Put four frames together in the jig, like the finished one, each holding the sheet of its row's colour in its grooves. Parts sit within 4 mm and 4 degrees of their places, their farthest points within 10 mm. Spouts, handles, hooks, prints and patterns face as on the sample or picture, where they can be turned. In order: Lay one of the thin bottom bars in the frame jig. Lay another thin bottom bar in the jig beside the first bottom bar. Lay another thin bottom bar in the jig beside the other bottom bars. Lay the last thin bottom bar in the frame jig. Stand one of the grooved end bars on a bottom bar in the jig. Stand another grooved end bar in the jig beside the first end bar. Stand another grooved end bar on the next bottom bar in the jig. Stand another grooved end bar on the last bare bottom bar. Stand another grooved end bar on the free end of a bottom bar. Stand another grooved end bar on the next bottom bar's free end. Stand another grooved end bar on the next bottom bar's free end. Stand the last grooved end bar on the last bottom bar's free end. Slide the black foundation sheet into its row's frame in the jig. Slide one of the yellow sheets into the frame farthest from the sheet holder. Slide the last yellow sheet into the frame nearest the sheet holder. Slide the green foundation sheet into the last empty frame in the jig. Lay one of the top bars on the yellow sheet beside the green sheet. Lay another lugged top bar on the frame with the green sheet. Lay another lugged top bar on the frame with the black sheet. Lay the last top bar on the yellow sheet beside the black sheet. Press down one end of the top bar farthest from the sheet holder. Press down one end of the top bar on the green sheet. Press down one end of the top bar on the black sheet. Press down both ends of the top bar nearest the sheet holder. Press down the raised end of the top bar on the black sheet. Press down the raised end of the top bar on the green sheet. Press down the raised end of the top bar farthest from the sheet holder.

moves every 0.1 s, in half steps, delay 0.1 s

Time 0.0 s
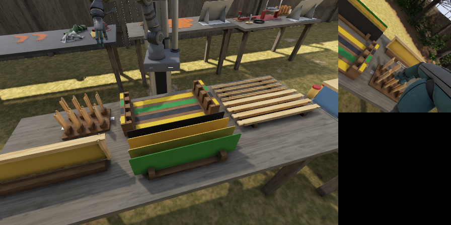C543 R407569470500600500501500400081t513490603i518589604m503590605e457531552

hold
B503503502
B511510509
B521519518
B531528527
B538536533
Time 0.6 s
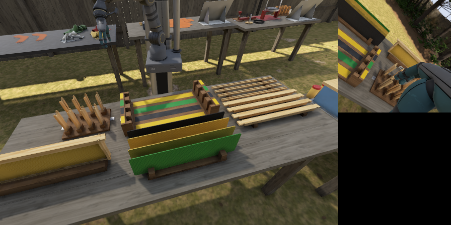C543 R415569462500600500505500400081t513490603i518589604m503590605e462531547

B543541537
B546544539
B545543540
R500500498 B542540537
B537534532
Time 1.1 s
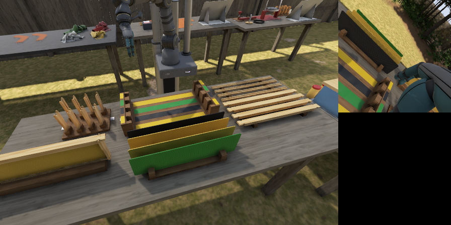C543 R455570434500600500518500402081t513490603i518589604m503590605e488531526

B529527525
B519518517
B509509508
hold
hold
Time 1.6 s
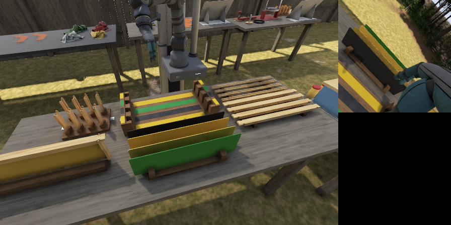C543 R475570423500600500525500403081t513490603i518589604m503590605e505531515

hold
hold
hold
R520502500t500505501i500495501m500495500
R545506500t500510501i500490501m500489500
R582514502498500500500t500511501i500488501m500488500
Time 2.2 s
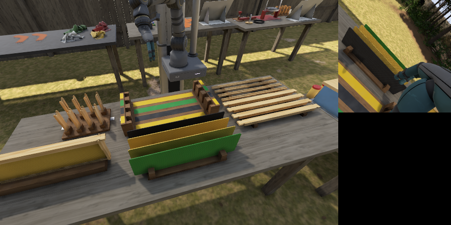C543 R475570423500600500525500403081t513490604i518588605m503589605e505531515

R612522502t500513500i500488500m500488500
R634528505496500499500t500512500i500489500m500488500
R644534505t500511500i500489500m500488500
R648538506496500499500t500513500i500489500m500488500
R648542508t500504500i500495500m500494500
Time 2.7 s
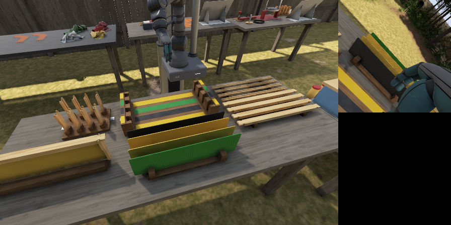C543 R496574424500600498524498403049t513508605i518570606m503570605e510529524

R647544510496500499500t500505500m500499500
R647548512497500497500t500500499i500497500m500498500
R647550512t500503500i500495500m500495500
R644552513497500497500t500504500
R644556515496500499500
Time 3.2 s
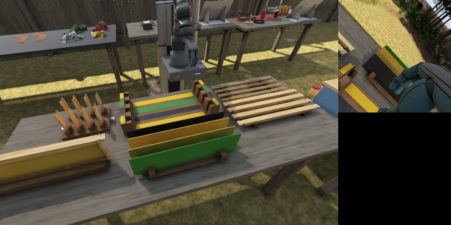C543 R525583426501600496524496403035t513515604i518562606m503563605e513529530

R642558517496500499500i500497500
R642560517496498499500t500507499i500495499m500497499
R641562519497498497500t500501500i500500499m500500499
R639564518497500497500i500502500m500501500
R639566520495500497500
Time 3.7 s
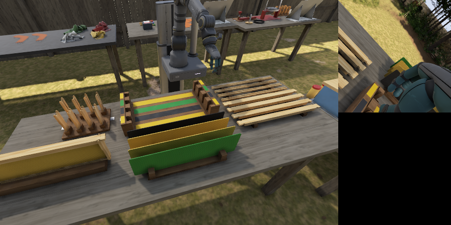C543 R553594429500600494524494403023t513522604i518556605m504558605e515529526

R636568522
R636570522495500497500
R634572523
R634574523495500497500
R632576525
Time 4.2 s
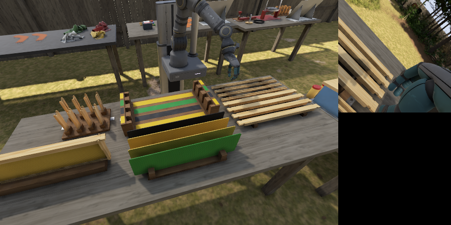C543 R581608433501600492524492403027t513520604i518559605m503560605e520532512

R629578527495500497500
R627580526e583560432
R625582528495500497500
R623582527
R615580527
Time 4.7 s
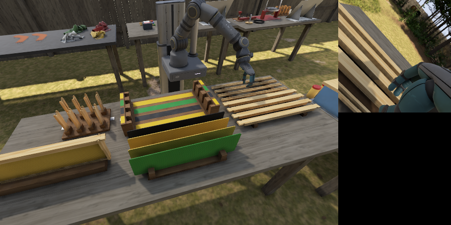C543 R607624438502599489524489404027t513520604i518559605m503560605e535542498

R593568523496500499500
R568554517
R539532511
hold
R506504501
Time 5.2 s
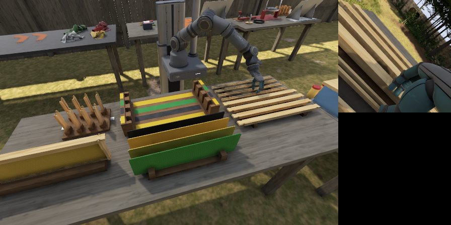C543 R625637442503599487524487404027t513520604i518559605m503560605e549554493

R500500500500500498500
hold
hold
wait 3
R497496497
hold
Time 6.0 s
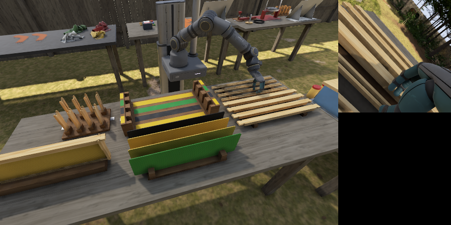C543 R626637443503599487524486404027t513520604i518559605m503560605e550555493

hold
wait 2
R498510502
R497522503
R497530505
R497532503
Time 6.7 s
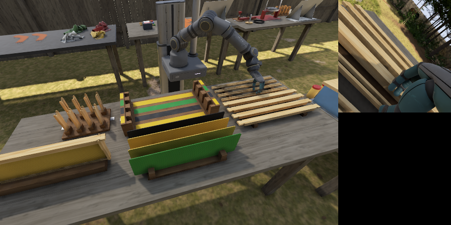C543 R625638443503599487524486404027t513520604i518559605m503560605e550555493

hold
hold
R498504500
hold
hold
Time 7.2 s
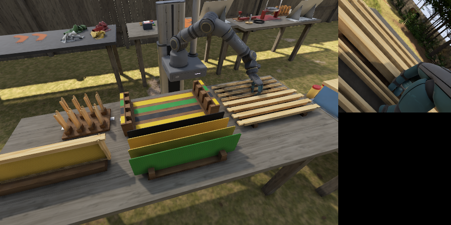C543 R625643443503599487524486404027t513520604i518559605m503560605e551557493

hold
Rt499503501i501497501m499497501
hold
Rt500504501
Rt501506500i500497500m500497501
Rt501507499i500497500
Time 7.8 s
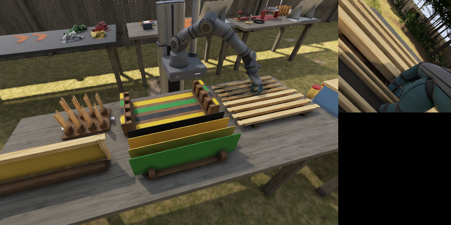C543 R625643443503599487524486404022t512522605i519557606m503557606e551557493

Rt501507499m500497500
Rt501508499i500497500m500497500
Rt500508498
Rt500509498m501497500
Rt499510498
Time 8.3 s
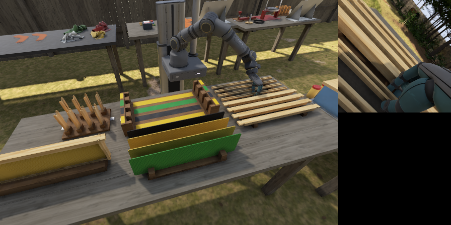C543 R625643443503599487524486404016t513527605i519556607m503556607e551557493

hold
hold
hold
R498484500
R498464498
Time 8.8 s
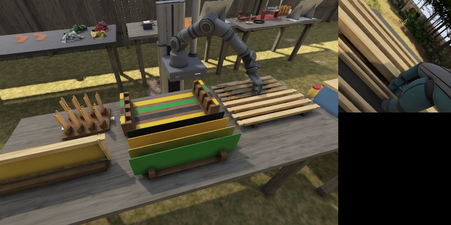C543 R625643443503599487524486404015t512529606i519556607m503556608e551557493

R492436492
R481416484
R457406464
R433410442
R410424427e427454498
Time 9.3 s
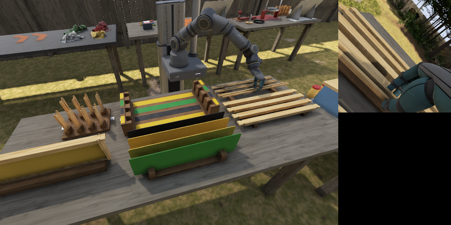C543 R623631441503599487524486404015t512529606i519556607m503557608e546551494

R395442419
R383458417
R376470419
R371478424
R366484429
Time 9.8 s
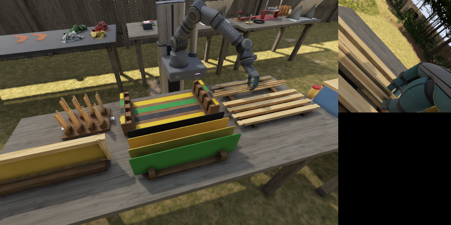C543 R603620426504599487524486404015t512529606i519556607m503557608e532543495

R362490437
R359496444
R357498454
R354500464
R352502474
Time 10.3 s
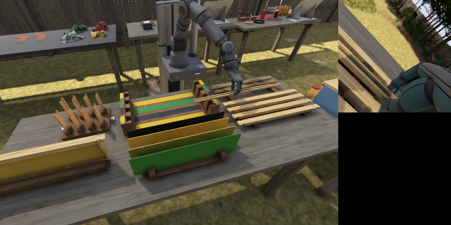C543 R576618414504599487524486404015t512529606i519556607m503557608e521538497

R350502483
R349502495
R349502506
R351504516
R353504525
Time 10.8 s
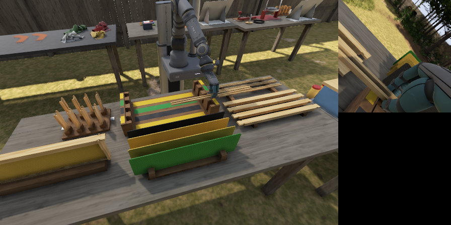C543 R547619411504599487524486404015t512529606i519556607m503557608e510534503

R355504536
R359504543
R360502551e389514566
R362500558e382524578
R365498566e383534593
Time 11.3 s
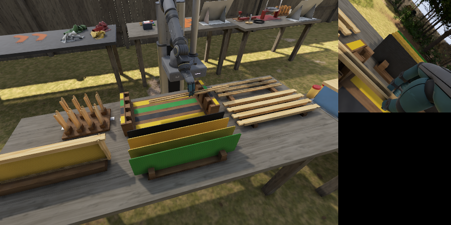C543 R519620418504599487524487404015t512529606i519556607m503557608e493534512

R367498573e390546607
R374498577e401556613
R383500577e415564616
R403500567
R427502553
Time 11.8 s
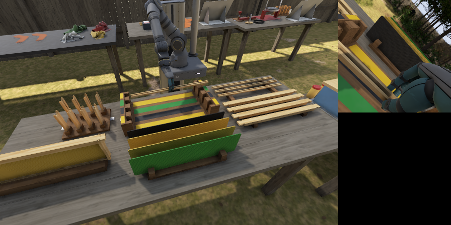C543 R494620432504599487524486404015t512529606i519556607m503557608e471543532

R456502533
hold
hold
hold
hold
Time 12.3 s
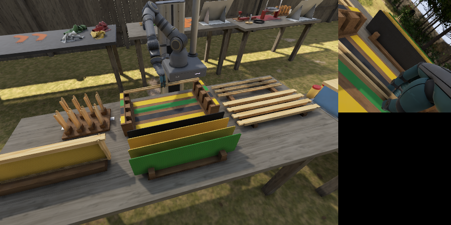C543 R484620440504599487524486404015t512529606i519556607m503557608e466549543

hold
hold
R500502498
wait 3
R502504498500504500500
R502510498500506500500
R502520498
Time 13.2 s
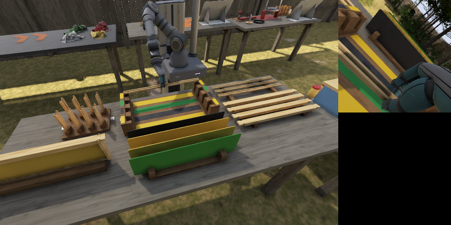C543 R484621439504599487524486404015t512529606i519556607m503557608e466549542

R500528498
R500536498
R500544498
R500546498
R500544498
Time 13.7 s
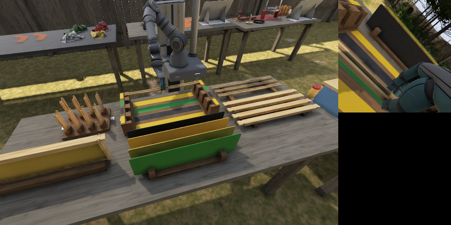C543 R484626439503599487521486403015t512529606i519556607m503557608e468547539

R500532498
hold
hold
hold
hold
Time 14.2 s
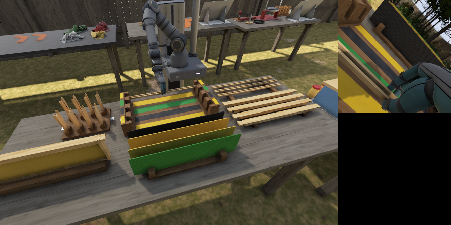C543 R484633439503599487521486403015t512529606i519556607m503557608e468546535

R500514500
R500528500
R500540500
R500542498
R500532498
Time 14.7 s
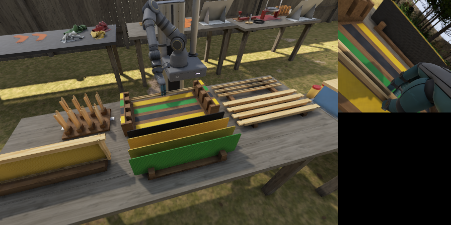C543 R484636439503599487521486403015t512529606i519556607m503557608e468546532

hold
hold
hold
hold
Rt499504499i500497499m500497499
Rt500501500i500499500m500499500
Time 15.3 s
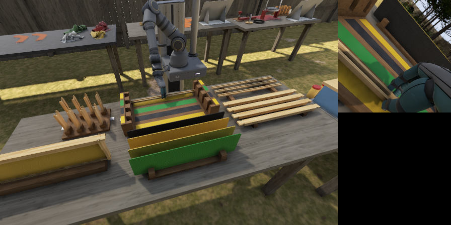C543 R484640439503599486521486403015t512529606i519556607m503557608e469545528

Rt500499500i500501500m500501500
R500496500500500498500t500499500i500502500m500502500
R500480500t500499500i500502500m500502500
R503458497t500498500i500503500m500503500
R518432483500500500500t500494499i500504499m500504499
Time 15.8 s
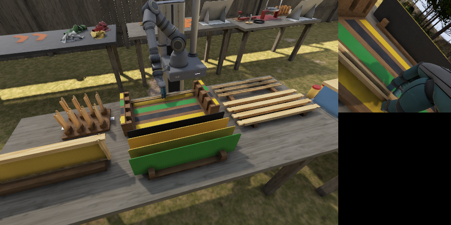C543 R485639439504599487521486403019t512527606i519558607m503558608e468546529

R539416470t501491499i499505499m500505498
R570420450502500500500t501493499i499501499m500501498
R596436437504498501500t501496499i499499499m500498498
R616454429504498501500t500499499
R627468428504498501500i500498499
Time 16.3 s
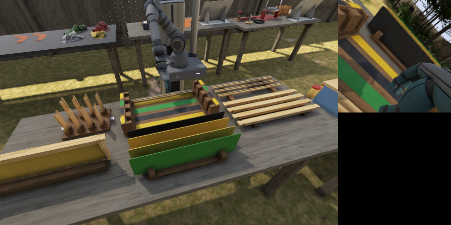C543 R493625433504599488521487403030t513519605i518561606m503562606e474541529

R632476433t500501500i500499500
R635482436502500500500
R637486444502500500500
R642490449e596490437
R646492461502498502500m500499500e586498445
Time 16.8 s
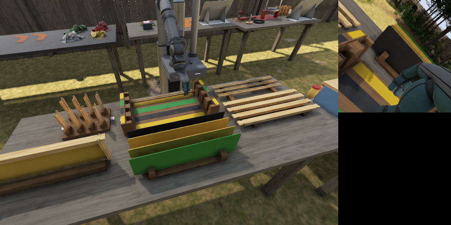C543 R518621420503600491522490403028t513520604i518559606m503560605e493534513

R650496470502498502500
R652498480
R652500490502498500500
R651500503502498500500
R650502515504498501500
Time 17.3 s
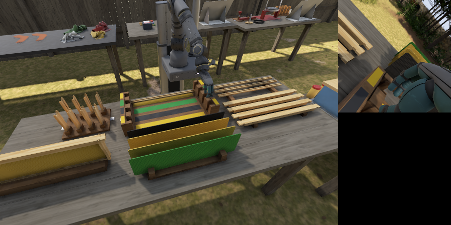C543 R547620414502600493523492403027t513520604i518559606m503559605e508535502

R648502526
R646502536e552522468
R641502546502500500500
R639504555504500501500
R633506564
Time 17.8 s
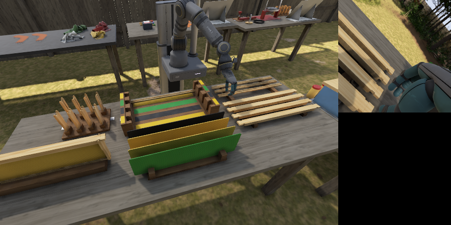C543 R576621419501600495523495403027t513520604i518559606m503559605e518538496

R630510572504498501500
R624514581
R618518586504498501500
R613524591
R606532593504500501500
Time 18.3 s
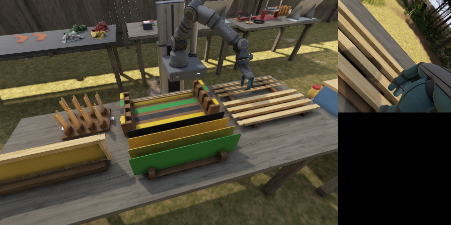C543 R602623433500600497524497403027t513520604i518559606m503559605e530543493

R597544591e566538496
R584554582
R560558562502500498500
R538554541502498498500
R516538520
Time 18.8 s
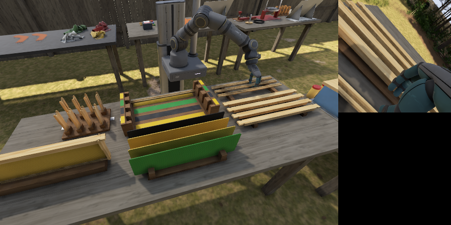C543 R621632450500600499524499403027t513520604i518559606m503559605e544550493

R507522508
hold
hold
hold
hold
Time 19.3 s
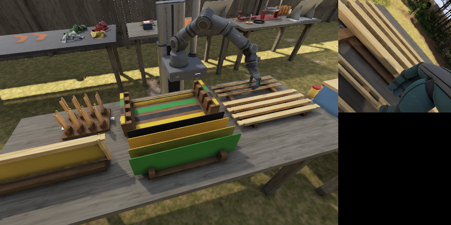C543 R623637453500600500525500403027t513520604i518559606m503559605e546553492

hold
hold
R496496499
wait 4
R498510500
R498522500
R498530502
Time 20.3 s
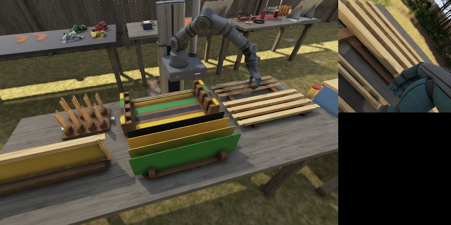C543 R623637453500600500525500403027t513520604i518559606m503559605e546552492

R498530500
R498522500
hold
hold
hold
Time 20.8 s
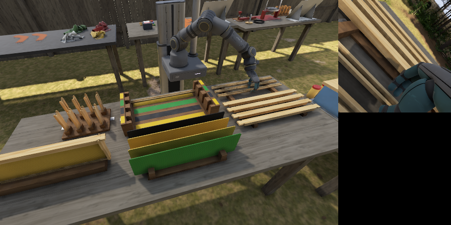C543 R623642453500600500525500403027t513520604i518559606m503559605e548554492

hold
Rt501506500i500497500m500497500
Rt500504501i501497501m500497501
hold
Rt500505500i501497500m500497500
Rt500506499i500497500m500497500
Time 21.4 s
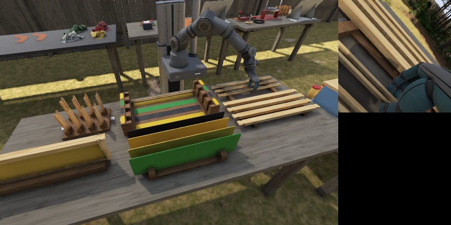C543 R623642453500600500525500403021t513523605i519557606m503556606e548555492

Rt500507499
Rt500506499i499497500m500497500
Rt500507499m499497500
Rt499507499
Rt499508498i500497500m499497500
Rt499510498m500497500
hold
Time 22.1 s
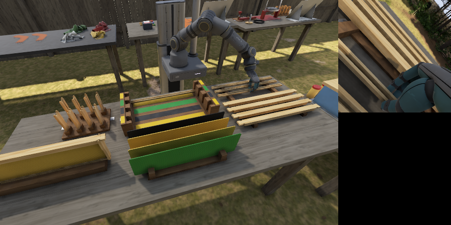C543 R623642453500600500525500403015t512527605i518555607m502555607e548554492

hold
hold
R498484498
R497464497
R485434493
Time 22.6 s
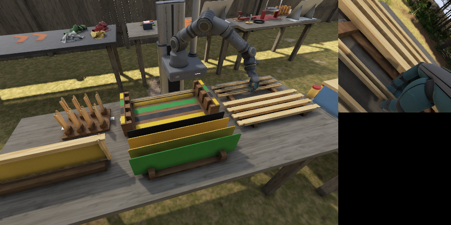C543 R623641453500600500525500403015t512529606i518556607m502556608e548554492

R468412489
R437404478
R408410470
R382426462
R368442459e407438543
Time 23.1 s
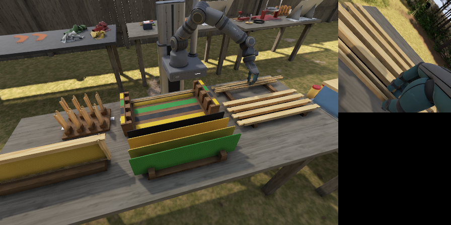C543 R613625449501600500525500403015t512529606i519556607m502556608e538545495

R358458456
R354468456
R352478457
R351484459
R349490459
